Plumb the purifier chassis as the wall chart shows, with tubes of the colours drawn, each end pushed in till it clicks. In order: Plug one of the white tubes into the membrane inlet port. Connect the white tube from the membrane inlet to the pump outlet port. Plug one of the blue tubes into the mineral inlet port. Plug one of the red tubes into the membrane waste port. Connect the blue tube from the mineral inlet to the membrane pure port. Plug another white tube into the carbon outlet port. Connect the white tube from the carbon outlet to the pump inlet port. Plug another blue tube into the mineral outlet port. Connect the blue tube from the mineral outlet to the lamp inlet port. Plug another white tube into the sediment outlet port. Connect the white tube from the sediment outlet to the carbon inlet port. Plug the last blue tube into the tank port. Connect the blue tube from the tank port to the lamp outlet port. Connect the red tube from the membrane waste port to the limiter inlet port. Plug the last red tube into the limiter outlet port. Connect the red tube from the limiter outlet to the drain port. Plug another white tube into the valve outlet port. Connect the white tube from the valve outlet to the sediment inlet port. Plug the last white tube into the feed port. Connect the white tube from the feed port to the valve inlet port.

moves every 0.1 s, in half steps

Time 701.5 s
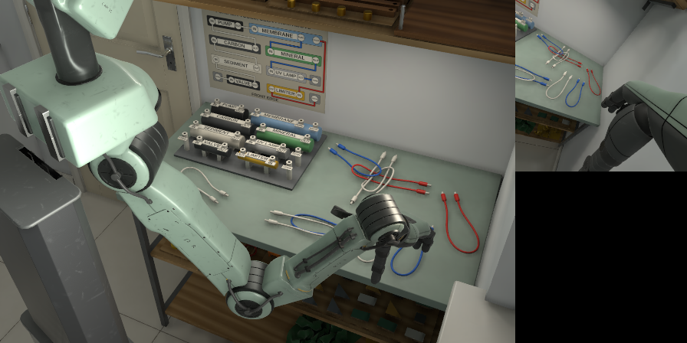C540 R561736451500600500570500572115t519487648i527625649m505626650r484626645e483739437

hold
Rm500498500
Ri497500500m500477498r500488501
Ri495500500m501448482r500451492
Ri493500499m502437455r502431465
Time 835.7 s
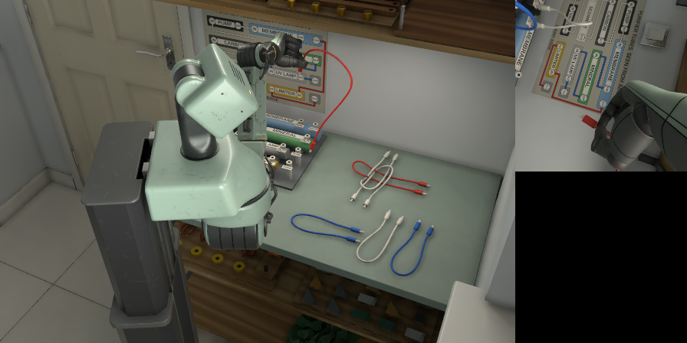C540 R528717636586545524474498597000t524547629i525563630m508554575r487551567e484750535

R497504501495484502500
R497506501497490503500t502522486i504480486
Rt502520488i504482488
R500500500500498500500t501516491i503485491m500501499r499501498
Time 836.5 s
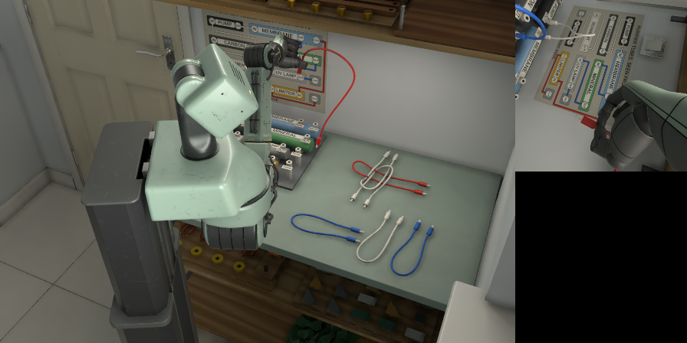C540 R527718637583546531465500594000t525547629i528563631m508554574r486552566e486751534

Rt499512493m500500501
hold
hold
hold
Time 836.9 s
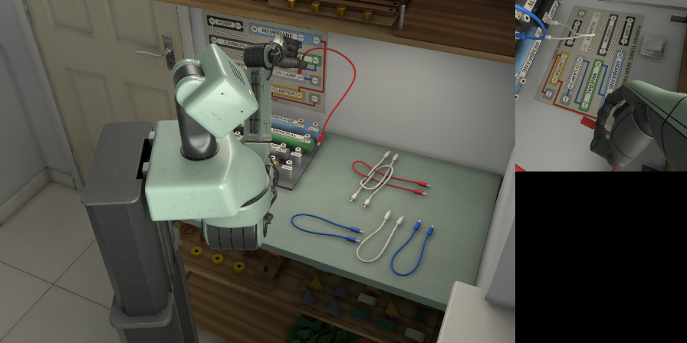C540 R527718637583546531466500594000t525547629i529563631m508554575r486552567e486751534

hold
hold
hold
hold
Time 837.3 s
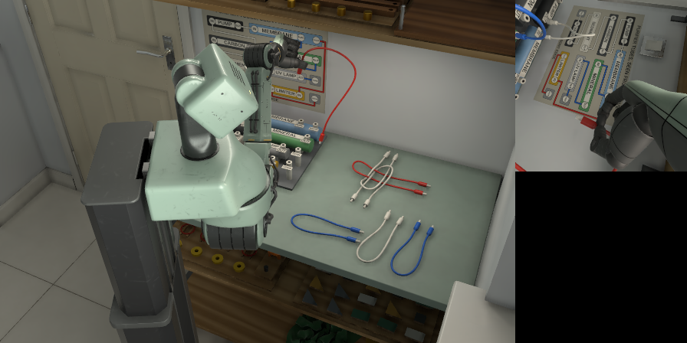C540 R527718637583546531466500594000t525547629i529563631m508554575r486552567e486751534

hold
hold
hold
hold
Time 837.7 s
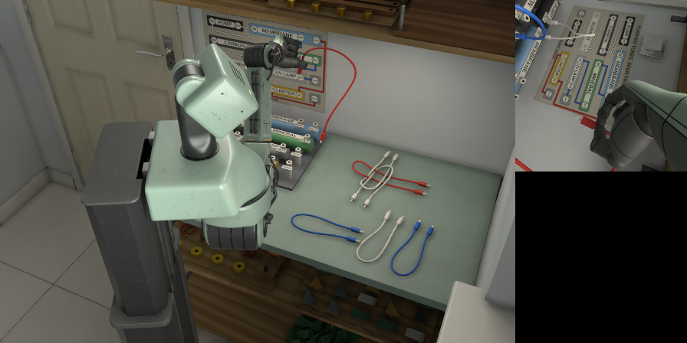C540 R527718637583546531466500594000t525547629i529563631m508554575r486552567e486751534

hold
hold
hold
hold
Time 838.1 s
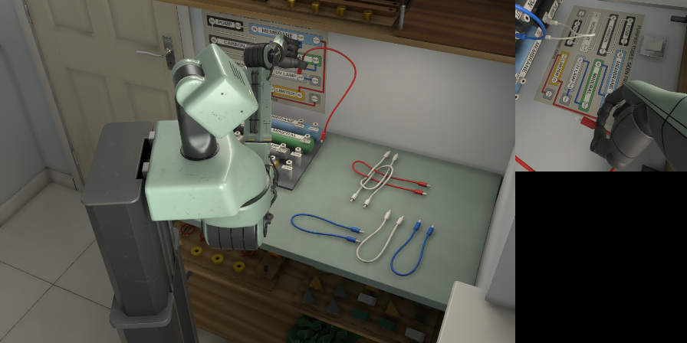C540 R527718637583546531466500594000t525547629i529563631m508554575r486552567e486751534

hold
hold
hold
hold
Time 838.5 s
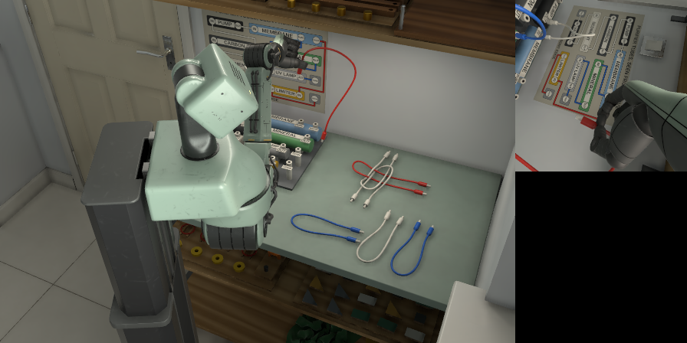C540 R527718637583546531466500594000t525547629i529563631m508554575r486552567e486751534

hold
hold
hold
hold
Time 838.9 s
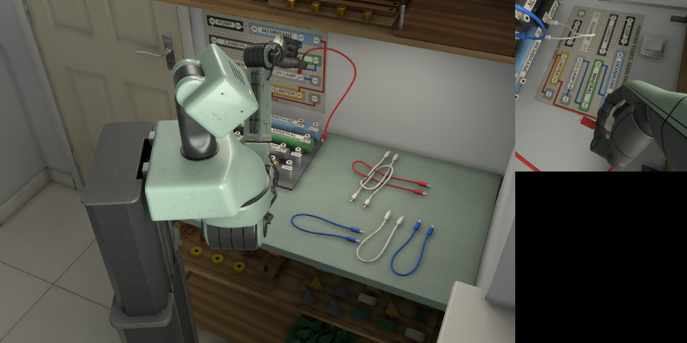C540 R527718637583546531466500594000t525547629i529563631m508554575r486552567e486751534

hold
hold
hold
hold
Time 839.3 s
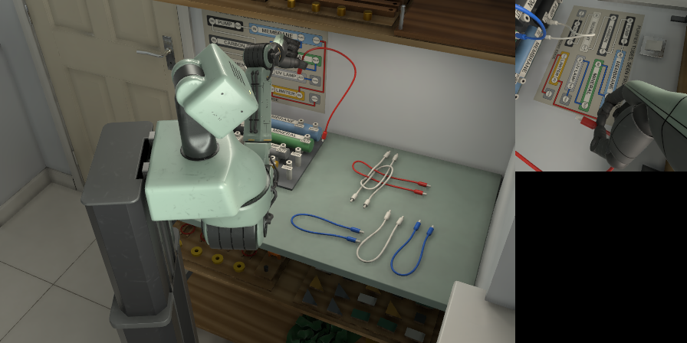C540 R527718637583546531466500594000t525547629i529563631m508554575r486552567e486751534

hold
hold
hold
hold
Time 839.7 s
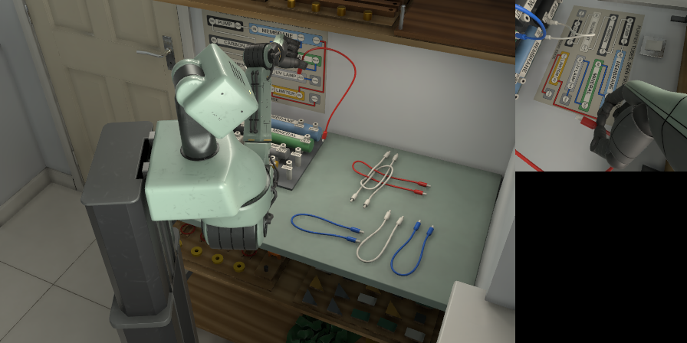C540 R527718637583546531466500594000t525547629i529563631m508554575r486552567e486751534

hold
hold
hold
hold
hold
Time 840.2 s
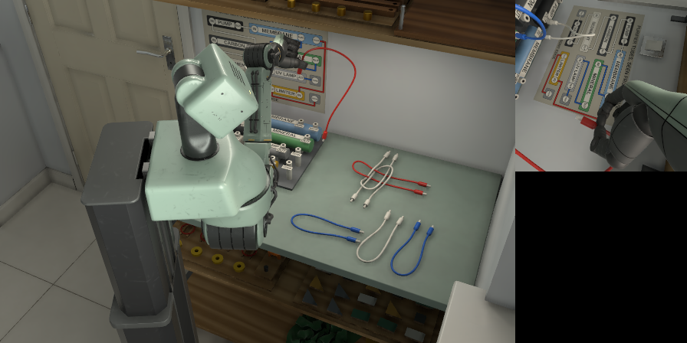C540 R527718637583546531466500594000t525547629i529563631m508554575r486552567e486751534

hold
R512500502
R523502506
R530502510
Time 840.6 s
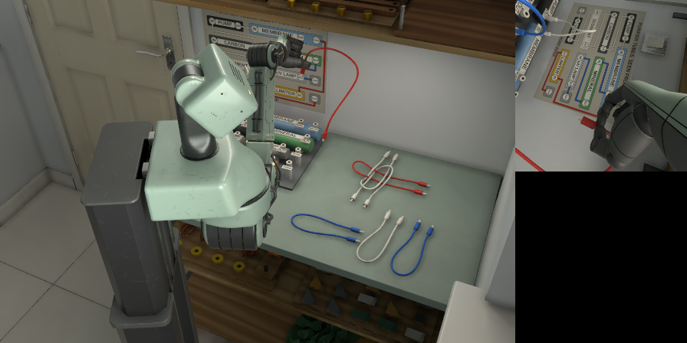C540 R531719638583547530466500594000t525547629i529563631m508554575r486552567e488750534

R536504512
R544508513
R552514516
R557524519
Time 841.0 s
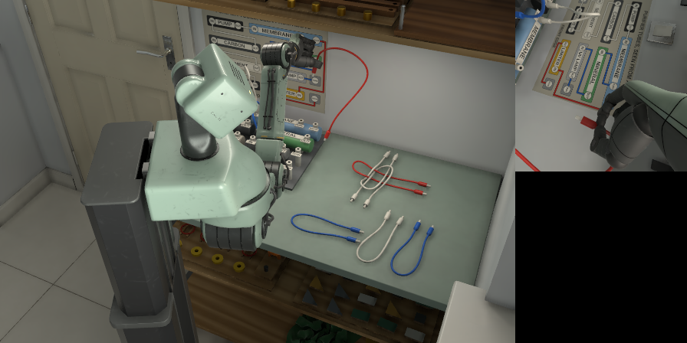C540 R541721642583547530466500594000t525547629i529563631m508554575r486552567e493748534

R559534520t499513492i499488492
R551546518500500500500t500516491i500486491
R542558514499502502500t500518489i501484489
R526566509497506508500t502520487i504481487
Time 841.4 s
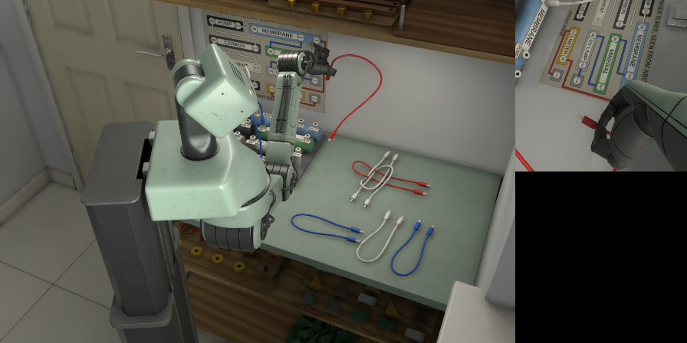C540 R552733645583548528468500595000t524547629i525563631m508554575r486552567e498749533

R513570506496510511500t502522485i505479485
R504572508495516515500t502524484i505478484
R499572508494520519500t502521487i504481487
R496570511493518521500t502520487
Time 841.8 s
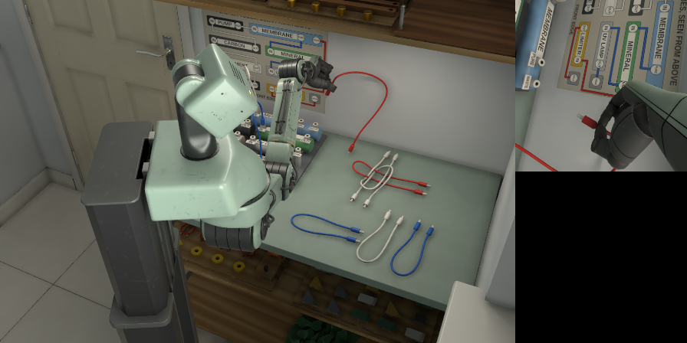C540 R552749647579560515480502598000t524547629i525563631m508554575r486552567e498749533

R492570516492516518500t502522486i504480486
R488566521493516514500t503525484i505478484
R486566523495512513500
R485562525499508510500
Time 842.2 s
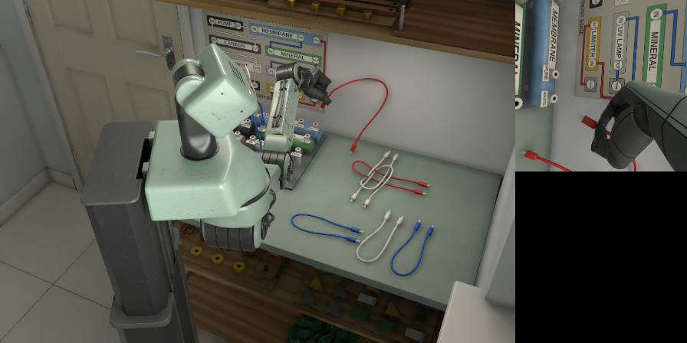C540 R550765651573569504490505599000t524547629i525563631m508554575r486552567e497742537

R488556523497506508500
R487548521498504506500
R488538517
R491530514
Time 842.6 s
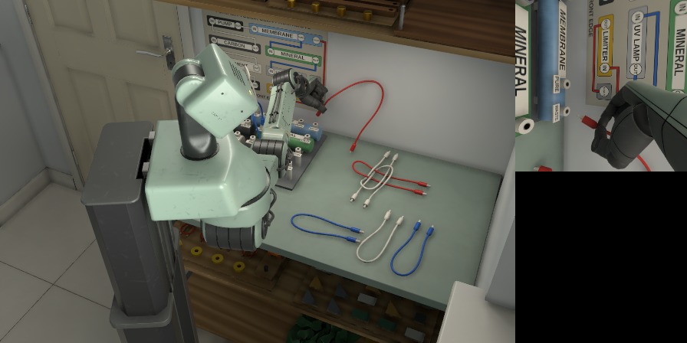C540 R547775655570571501493506600000t524547629i525563631m508554575r486552567e496735540

R495520509
R497510503
Rt502521486i504481486
Rt501517490i503484490m500500498r500500499
